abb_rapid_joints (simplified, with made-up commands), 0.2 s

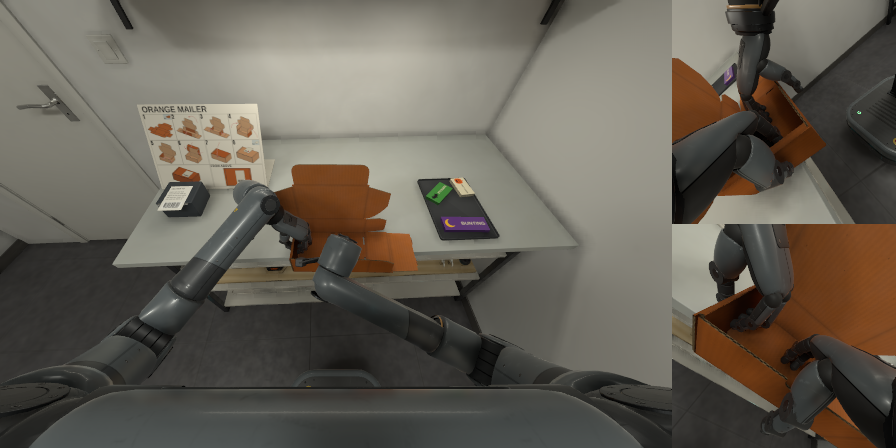R joints 16 19 -58 111 -6 -89 65, 449 4 843, -8 0 -100, 100 -2 -8, 81, tips 17 -2 124, 28 95 124, 6 96 125, -17 95 121. L joints 19 29 -25 106 59 -90 -50, 490 125 856, 0 14 -99, 1 99 14, 4, tips 16 -38 122, 25 -59 124, 6 -59 123, -14 -59 120. Torso joints 696. Base. Head 0 52. Camera 123 0 1444, 62 0 -79, 0 -100 0
T_ROB_R: MoveAbsJ [15.6,19.4,-57.9,111.3,-6.3,-88.5,65.4], v10, fine, tool0;
T_ROB_R: g_MoveTo 80.5;
T_ROB_R: Set_thumb [16.8,-1.5,123.6];
T_ROB_R: Set_index [28.0,94.8,124.4];
T_ROB_R: Set_middle [5.6,96.2,124.8];
T_ROB_R: Set_ring [-16.9,95.2,121.3];
T_ROB_L: MoveAbsJ [18.7,29.3,-25.2,106.4,59.1,-89.6,-50.1], v10, fine, tool0;
T_ROB_L: g_MoveTo 3.9;
T_ROB_L: Set_thumb [16.2,-38.4,121.8];
T_ROB_L: Set_index [24.6,-58.6,123.7];
T_ROB_L: Set_middle [5.6,-59.1,123.2];
T_ROB_L: Set_ring [-13.7,-59.2,120.2];
Set_torso [696.5];
Set_base [0.0,0.0,0.0];
Set_head [-0.1,52.0];

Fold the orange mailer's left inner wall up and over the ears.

T_ROB_R: MoveAbsJ [13.6,21.3,-61.3,114.2,-15.3,-86.2,68.7], v80, fine, tool0;
T_ROB_R: g_MoveTo 84.4;
T_ROB_R: Set_thumb [16.9,-1.5,123.6];
T_ROB_R: Set_index [28.0,94.6,124.4];
T_ROB_R: Set_middle [5.6,104.5,125.4];
T_ROB_R: Set_ring [-17.1,95.4,121.3];
T_ROB_L: MoveAbsJ [19.0,29.2,-25.3,106.3,59.0,-89.7,-49.9], v30, fine, tool0;
T_ROB_L: g_MoveTo 0.0;
T_ROB_L: Set_thumb [19.2,-60.6,112.1];
T_ROB_L: Set_index [23.6,-43.8,117.8];
T_ROB_L: Set_middle [5.6,-49.4,118.4];
T_ROB_L: Set_ring [-13.7,-56.6,119.3];
